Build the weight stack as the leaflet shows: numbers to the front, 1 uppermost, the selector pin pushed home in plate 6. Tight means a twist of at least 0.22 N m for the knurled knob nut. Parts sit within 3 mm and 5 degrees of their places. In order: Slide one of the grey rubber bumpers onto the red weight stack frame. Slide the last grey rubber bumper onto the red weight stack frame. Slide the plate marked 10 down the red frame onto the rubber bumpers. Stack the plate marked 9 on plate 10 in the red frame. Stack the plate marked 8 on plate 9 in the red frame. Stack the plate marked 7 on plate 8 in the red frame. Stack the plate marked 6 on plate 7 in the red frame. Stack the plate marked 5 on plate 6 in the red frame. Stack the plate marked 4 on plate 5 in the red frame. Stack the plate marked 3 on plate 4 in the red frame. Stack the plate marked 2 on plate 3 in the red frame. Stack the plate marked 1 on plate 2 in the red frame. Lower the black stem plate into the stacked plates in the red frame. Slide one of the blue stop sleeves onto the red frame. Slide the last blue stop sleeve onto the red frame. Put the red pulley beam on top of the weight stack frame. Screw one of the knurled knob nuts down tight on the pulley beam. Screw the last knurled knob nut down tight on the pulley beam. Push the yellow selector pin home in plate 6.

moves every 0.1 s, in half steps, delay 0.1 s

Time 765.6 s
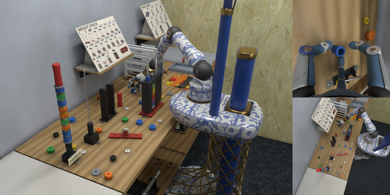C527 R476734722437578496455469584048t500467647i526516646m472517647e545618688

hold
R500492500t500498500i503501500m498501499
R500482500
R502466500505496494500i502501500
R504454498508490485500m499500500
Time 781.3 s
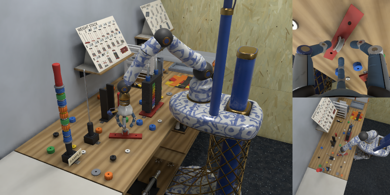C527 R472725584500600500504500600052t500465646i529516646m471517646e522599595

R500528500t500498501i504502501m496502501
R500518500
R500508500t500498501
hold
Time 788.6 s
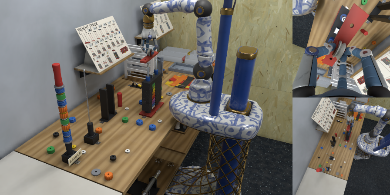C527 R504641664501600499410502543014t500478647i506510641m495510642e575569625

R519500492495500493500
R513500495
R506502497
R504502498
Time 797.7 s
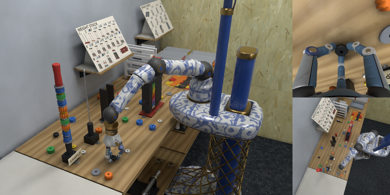C527 R460736531500600500400500493029t500478647i520512648m481511648e513630576

Rt500510495i486492492m514492492
Rt500512494i484491491m516491491
Ri485492492
hold
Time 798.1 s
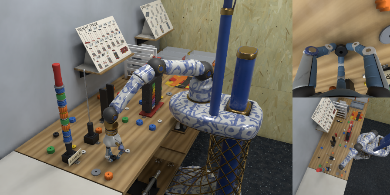C527 R460736531500600500400500493027t500478646i519510646m481510646e513630576

hold
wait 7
R500486500
R502470502
R505448511
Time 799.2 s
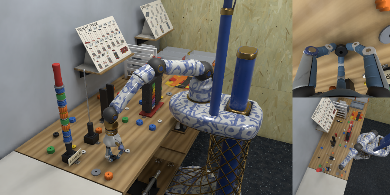C527 R460735531500600500400500493027t500478646i519510646m481510646e513630576

R507432523
R511420542
R518412558
R524408575i485493493
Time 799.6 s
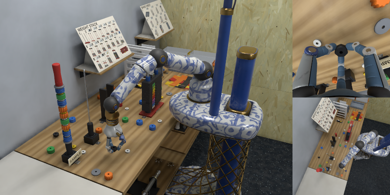C527 R461722536500600499400500493027t500478646i519510646m481510646e516617581

R527408585
R528410590
R528410590
R530412592502498498500
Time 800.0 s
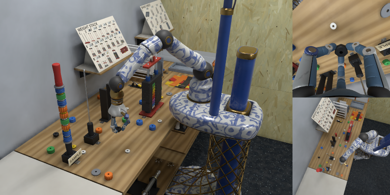C527 R467703552499600499400499493027t500478646i518510646m481510646e524597594

R532414594
R533418596
R533420598
R535422599
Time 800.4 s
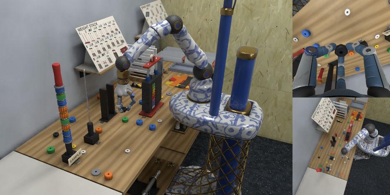C527 R473685572499600499400499492027t500478646i518511646m481510646e537582606

R535422599
R535424599
R535424601
R535424601
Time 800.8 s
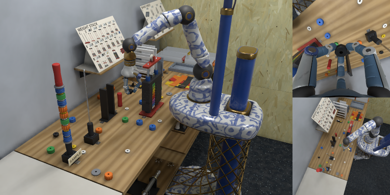C527 R481668592499600499400499492027t500478645i518511646m481510646e553574616

R535422601
R535424601502500498500
R535426601
R537436605
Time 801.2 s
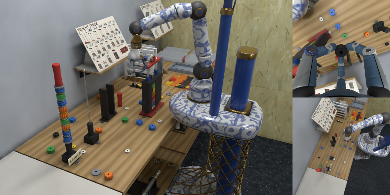C527 R488652613499600499400499492027t500478645i518511646m481510646e568570620

R536450609
R538468611
R536484609
R530502592
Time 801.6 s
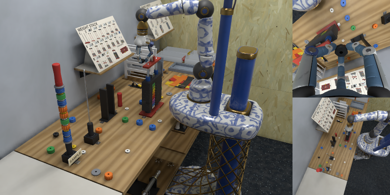C527 R496642636499600499400499492027t500478645i518511646m481510646e577569621

R520512571
R511516542
R506516519
hold
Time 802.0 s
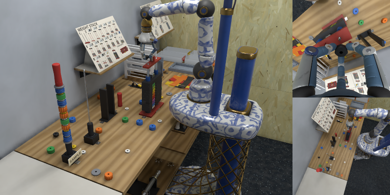C527 R501643651500600499400499492027t500478645i518511646m481510646e577569622

R500502502
hold
hold
R502502496
R505504492
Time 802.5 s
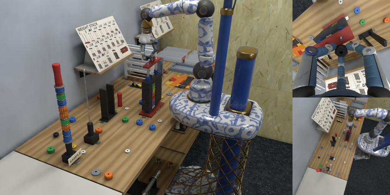C527 R501645652500600500400500492027t500478645i518511646m481510646e577569623

R509506489
R512506485i485494493m515491492
R510506487
R507508489
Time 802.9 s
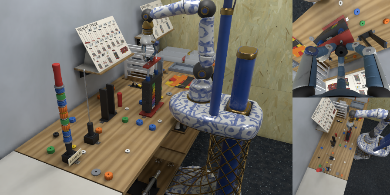C527 R503646649500600500400500492027t500478645i518511646m481510646e579569622

R505508494
R502508496
R500510498
R500510500
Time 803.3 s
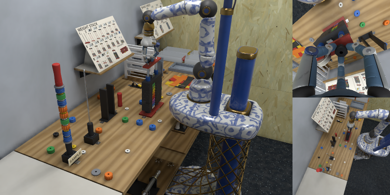C527 R504647648500600500400500492027t500479645i518511646m481510646e580569621

R500508500
R500504500
R500502500
Ri487492494m516491492
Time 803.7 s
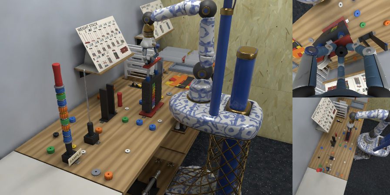C527 R504649648500600500400500492027t500479645i518511646m481510646e580569622

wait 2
R500500500t500505498i493496497m509495496
R502498502t500501500i499500500m500499500
R508498515t500499500i501501500m499500500
R509498527t500498500i501501500m499501500
R482500520
R456500501t500499500
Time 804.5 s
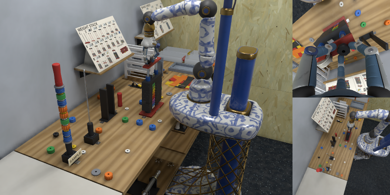C527 R505649650500600500400500492034t500478645i526516648m480511646e580569622

R469502468t500501500i491497497
R504502442
R539502454t500512497i499499500
R556502500t500512496
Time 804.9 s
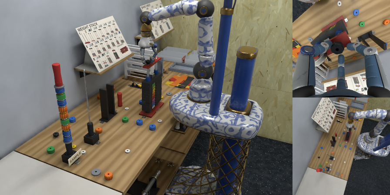C527 R501649648501600500400501492038t500467648i520512646m479512646e578569622

R539500547t500503499m503494499
R503502563t500499500m505485498
R458500534m506487497
R436502499i491499498m502497499
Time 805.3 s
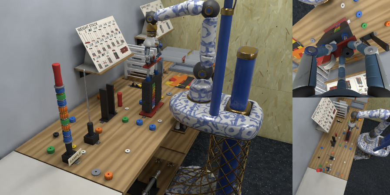C527 R507649650499600499400499492036t500479645i529511648m477513647e582569621

R462504464i484503497m500501500
R503502440t500504499i490502497
R537504454t500510498i498501500
R556502500t500511497
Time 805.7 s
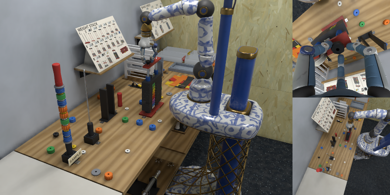C527 R502649646500600500400500492034t500470647i518512645m480511646e578569622

R539500547t500504499i502500501
R503502561t500499500m505485498
R458502534m506488497
R436502499i491499498m502497499
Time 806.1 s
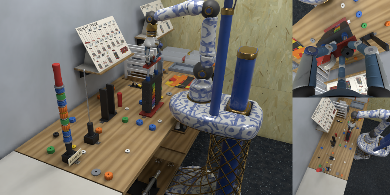C527 R507649650499600499400499492036t500479645i529511648m478514647e582569621

R462502464i486500497
R503502440i490501498m499502501
R539504454t500511498i497502500
R556502500t500511497i501502500
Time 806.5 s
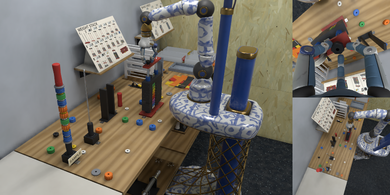C527 R502649646500600500400500492034t500470647i519511645m479511646e578569622

R539500547t500503499
R503502563t500499500m505485497
R456500533m507487496
R436502499i491499499m502496499
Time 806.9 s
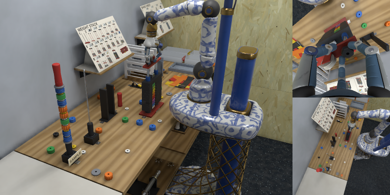C527 R507649650499600499400499492037t500479645i529512647m477514647e582569621

R462504464i486500498m500501500
R503502440t500501500i496502499m499503501
R539504454t500510498i497500499m504499499
R556500500t500513496i493497497m510495496
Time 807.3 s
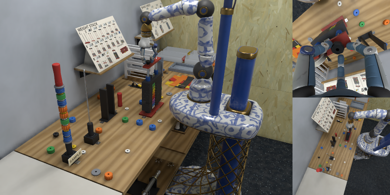C527 R501649646500600500400500492035t500470647i520511646m480511646e578569622

R539500547t500500501i502501501m501496499
R505502561t500496501
R462500534m500486499
R437502501m500496500
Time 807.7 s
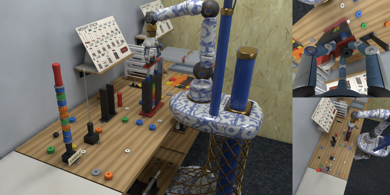C527 R507649650499600499400499492039t500476646i528513647m478516646e582568621

R462504464i490499499m500499500
R507500440t500502500i494500499m500501500
R541502456t500509499i498500500
R556502502t500508498i500501500m500501500
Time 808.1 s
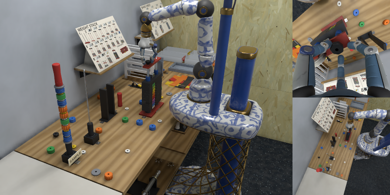C527 R501649645500600500400500492039t500469648i523512647m478512646e578569622

R539500547t500502499
R503500561m506490499
R456502533t500499501m506490498
R436502499i493500499m501497500
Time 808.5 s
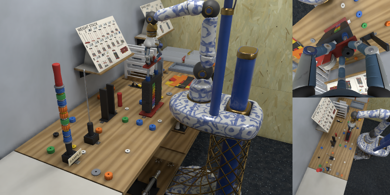C527 R508649650499600499400499492041t500475646i529512648m477515647e582569621

R462502464i487502498m499499500
R501500438t500502499i493501499
R508502443t500509498i498501500
Rt500508497i501500500
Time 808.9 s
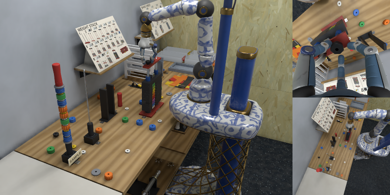C527 R501649645500600500400500492039t500468648i521513646m478513647e577569622

Rt500502499
R502498502t500499500i501500500
hold
hold
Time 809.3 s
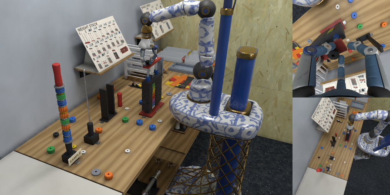C527 R501650642500600500400500492035t500475646i522513646m478513647e578569622

R533500512
R557500527
R541500549
R501502563m500485499
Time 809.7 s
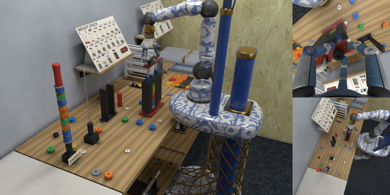C527 R506649644499600500400499492042t500474646i522513646m477527648e583569621

R458500536m504487498
R436502497i493500499m502497499
R462502462i488500498m501500500
R507500440i493501499
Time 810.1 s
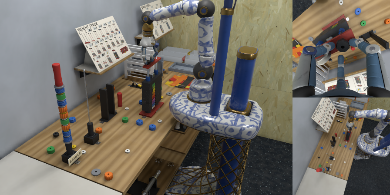C527 R503649651500600499400500492040t500474646i531511648m477512647e576569623

R541502456t500509498i498501499
R556502502t500508498i500502500m500501500e557500498
R537502546t500502500
R503502561m506490498
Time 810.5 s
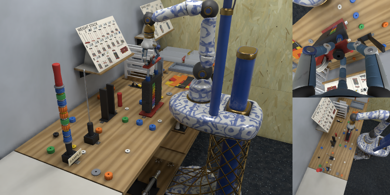C527 R506649645499600500400499492041t500475646i522513646m474525648e584569621

R458500534t500499501m505490498
R436502497t500499500i492500499m501497499
R462502464i487502498m499499500
R505500440
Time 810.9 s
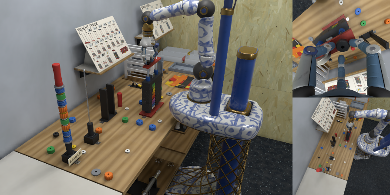C527 R501649651500600500400500492039t500472647i527513647m479512646e576569623

R541502454t500509498i499500500
R556502502t500508498
R537500548t500502499
R503502561t500499500m503487498
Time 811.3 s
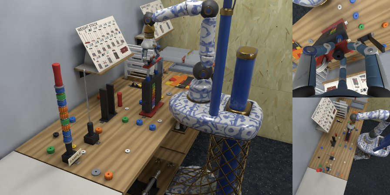C527 R506649645499600500400499492041t500475646i522513646m475525648e584569622

R458502534m505490498
R436502499i493500499m502497500
R462502464i488501498m500500501
R505500440t500502500i493501499
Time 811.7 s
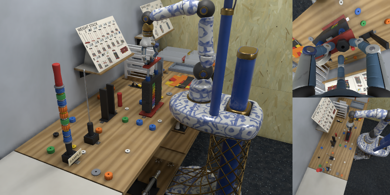C527 R501650651500600500400500492039t500472647i528512647m478512646e576569623

R541502454t500509499i498501500
R556502500t500509498m500501500
R539500547t500502499
R503500561m506490498
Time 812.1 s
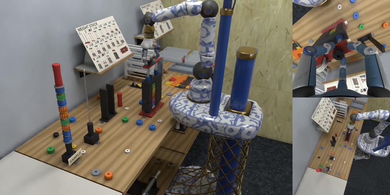C527 R506649645499600500400499492041t500475647i522513647m474525648e584569622

R458500534m505490498
R436502499i493500498m501497499
R462504464i488501498
R505500440t500502500i493501499
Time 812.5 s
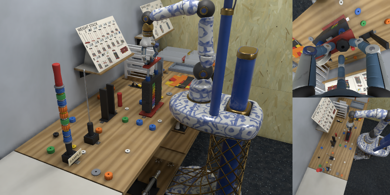C527 R501650651500600500400500492039t500472647i527512647m478512646e576569623

R541502454t500509499i498501500
R556502500t500508498i500501500
R537500546t500502499
R503500561t500499500m504487499
